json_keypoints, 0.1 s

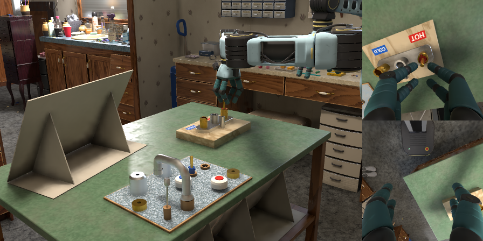R 343 61 1085, 0 0 -100, 0 100 0, 112, tips 19 -66 131, 19 66 131, -19 66 131, -19 -66 131. L 572 268 964, -1 3 -100, 10 -99 -3, 18, tips 19 17 131, 19 -17 131, -19 -16 131, -19 16 131. Base. Camera -618 1008 1356, 86 -40 -32, -43 -90 -3
{"right": {"points": [343.6, 60.8, 1204.7, 343.3, -5.2, 1084.8, 343.3, 126.5, 1084.6], "thumb": [18.6, -65.8, 131.2], "index": [18.6, 65.7, 131.2], "middle": [-18.6, 65.7, 131.2], "ring": [-18.6, -65.7, 131.2]}, "left": {"points": [573.9, 264.2, 1084.0, 574.1, 249.2, 963.5, 570.2, 286.7, 964.7], "thumb": [18.5, 16.7, 131.2], "index": [18.6, -17.2, 131.4], "middle": [-18.6, -16.3, 131.3], "ring": [-18.6, 16.0, 130.7]}, "base": [0.0, 0.0, 0.000]}

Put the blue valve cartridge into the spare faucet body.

{"right": {"points": [343.4, 60.6, 1204.8, 343.1, -5.4, 1084.9, 343.1, 126.3, 1084.7]}, "left": {"points": [551.0, 287.0, 1108.0, 551.2, 272.0, 987.4, 547.1, 309.5, 988.7], "thumb": [18.5, 17.0, 131.1], "index": [18.6, -16.9, 131.4], "middle": [-18.6, -16.6, 131.4], "ring": [-18.6, 16.1, 130.6]}, "base": [-0.2, 0.1, 0.000]}
